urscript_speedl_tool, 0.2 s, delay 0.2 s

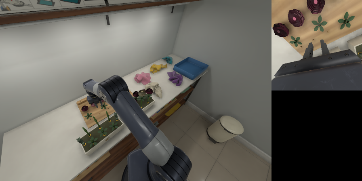R -298 672 472, 1 100 0, 91 -1 42, 28. Base. Camera 774, 0 72 69, 100 0 0

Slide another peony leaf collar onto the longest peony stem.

speedl(in_tool([0.063, 0.034, 0.051, 0.02, -0.01, 0.04]), a=5)
rq_move(190)
set_base([0.000, 0.000, 0.00])
